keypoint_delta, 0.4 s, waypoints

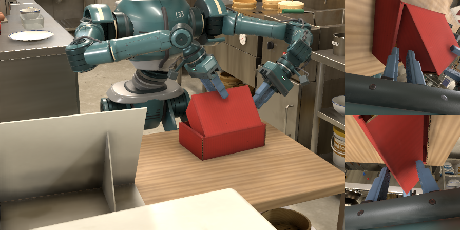R 137 523 1532, 53 84 6, -46 23 86, 47. L 256 567 1577, -65 68 -35, -60 -73 -32, 14. Base. Camera 680, 0 36 93, 100 0 0

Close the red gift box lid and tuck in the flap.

R493546511498501503504498495 L500501499500500501500500501 B500500500
